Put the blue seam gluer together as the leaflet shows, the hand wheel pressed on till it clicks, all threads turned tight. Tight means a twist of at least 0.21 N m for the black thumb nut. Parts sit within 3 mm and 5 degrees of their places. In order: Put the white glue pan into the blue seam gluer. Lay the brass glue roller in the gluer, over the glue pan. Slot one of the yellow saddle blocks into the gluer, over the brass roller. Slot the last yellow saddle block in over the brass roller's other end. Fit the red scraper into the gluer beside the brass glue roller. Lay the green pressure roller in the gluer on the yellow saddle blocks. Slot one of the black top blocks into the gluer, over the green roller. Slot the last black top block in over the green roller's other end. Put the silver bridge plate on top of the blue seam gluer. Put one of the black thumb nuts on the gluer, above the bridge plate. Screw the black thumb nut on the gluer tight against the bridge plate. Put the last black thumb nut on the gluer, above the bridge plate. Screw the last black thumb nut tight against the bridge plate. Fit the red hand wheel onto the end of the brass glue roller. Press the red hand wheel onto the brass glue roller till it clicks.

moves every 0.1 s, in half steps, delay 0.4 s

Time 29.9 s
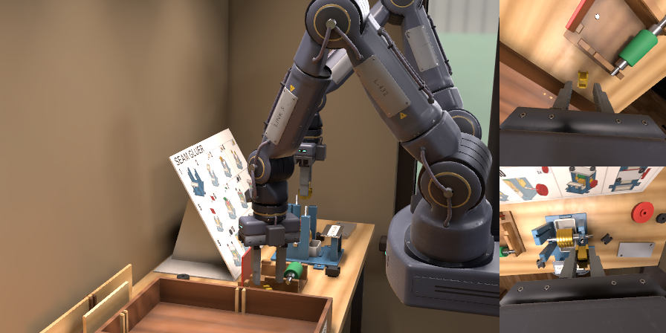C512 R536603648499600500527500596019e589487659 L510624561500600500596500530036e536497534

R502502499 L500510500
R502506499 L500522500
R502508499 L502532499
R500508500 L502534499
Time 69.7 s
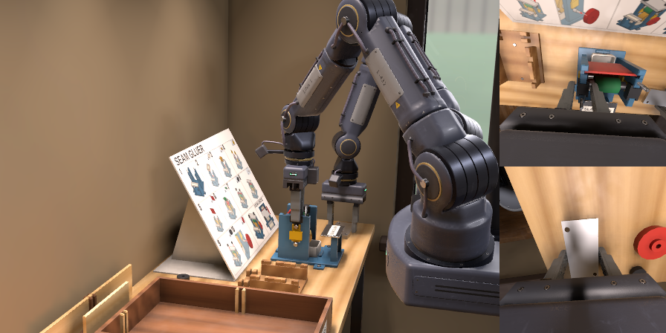C512 R565636685500600500406500535053e589503685 L529611627500600500528500596026e555498577

R492406486 L492404489501506502516
R487402475 L471410474505518504500
R478408462500498500500 L448432458510530503500
R467418450500496500500 L430460447511542502500
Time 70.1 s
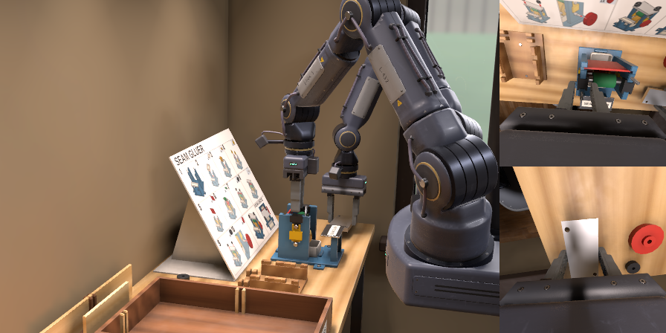C512 R565629685500600500406500535053e594500683 L529603627500600500528500596026e557495574

R460432440500496500500 L421484441512548504500
R453446430500496500500 L416496437515550504500
R449462421500496500500 L416500434515550507500
R445476416500496500500 L416500434514550510500
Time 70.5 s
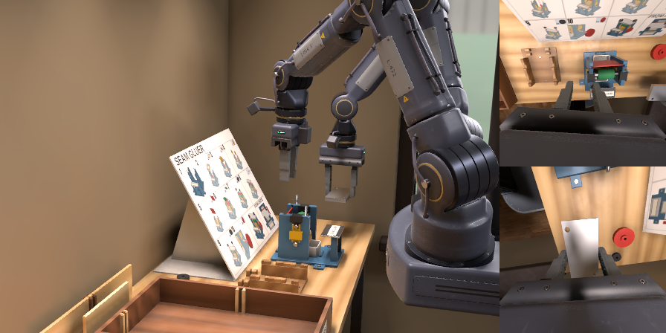C512 R561608679500600500406500534053e608489673 L521586620499600505544496590040e558488561

R444484415500496500500 L418500436515552511500
R443486413498494501500 L415502435515552511500
R445490416 L415502443515550514500
R448496419500496500500 L411500450516552516500
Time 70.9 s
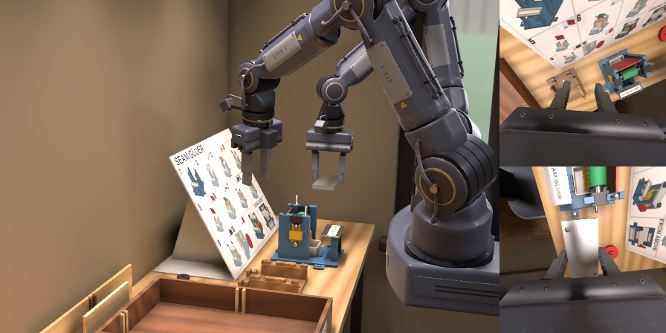C512 R550598663501600501405500532053e609486668 L502585607499599516574490567042e548489546

R458506434 L412512467513550515500
R475516461500498500500 L421536490512542514500
R491516487 L444564508510530510500
R500508497 L470588509505516507500
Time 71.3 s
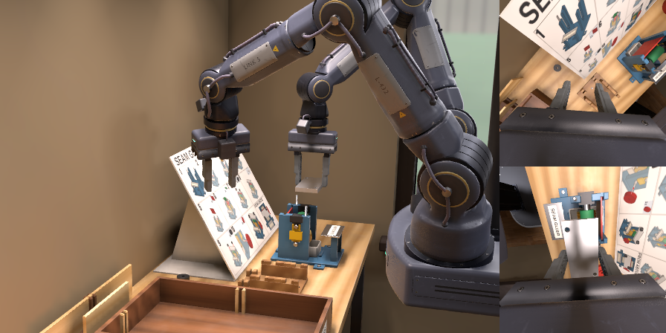C512 R538596645500600500404500528053e597488667 L483585594498596529594492532042e540494533

L487600506503508505500
L495604503502504503500
L497604500
L500598500
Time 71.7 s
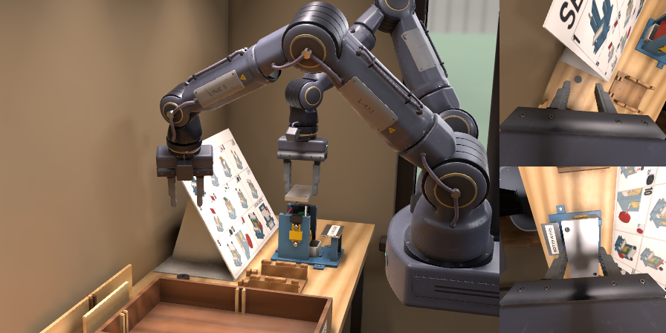C512 R532599637501600501404500527053e586491665 L468596592500593537600498504042e527505529

L500580500
L503560500
L502534499
hold
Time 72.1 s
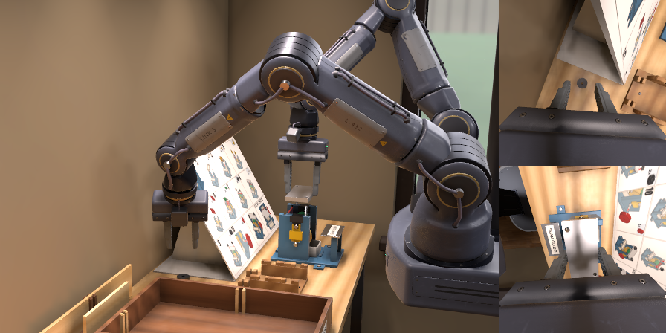C512 R533599637501600501404500527053e586491665 L466619592500593538600500502042e518518531

hold
L503498500
hold
R501500502 L503504500500502500500
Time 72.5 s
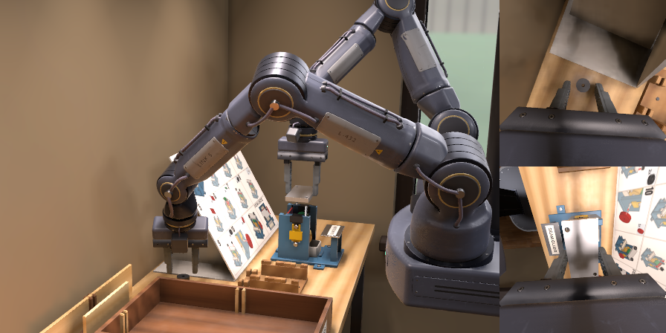C512 R533599637501600501404500527053e586491665 L466631592500593538600500502042e513526532

R501502502500500503500 L504512502500504500500
R501506502 L504518502
R501506502500500500500 L501518502
R503506500 L503514500498500501460
R502506499 L503508500498500501460
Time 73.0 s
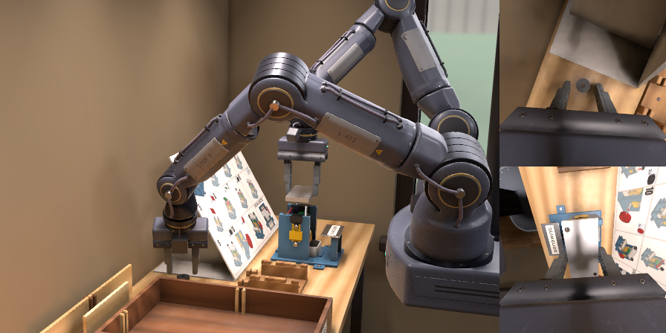C512 R533599637501600501404500527053e586491665 L466631593500593538600500501042e513526532

R502506499 L503500500501500502460
R502506499
R502512499e489510508 L502498499500500500472
R503524500
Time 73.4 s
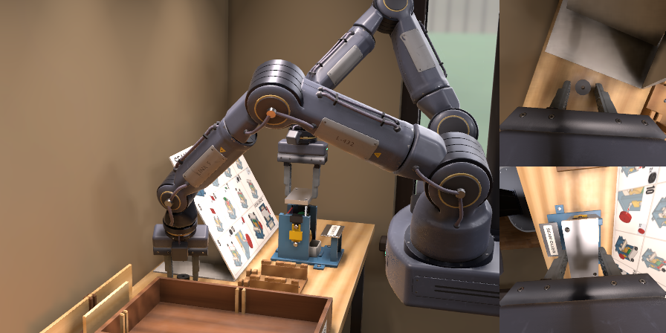C512 R532601638500600500404500527053e586491666 L466636593500593537600500500042e512529533

R503526500 L500498500
R502518499
R502510499
hold
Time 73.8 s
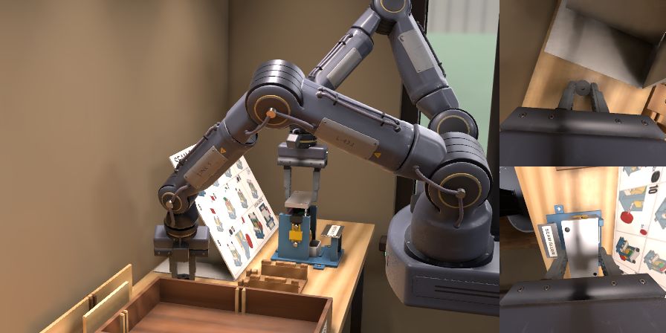C512 R532603638500600500404500527053e584493666 L467636593500593537600500500025e512529533

hold
hold
hold
R503500500500500500510
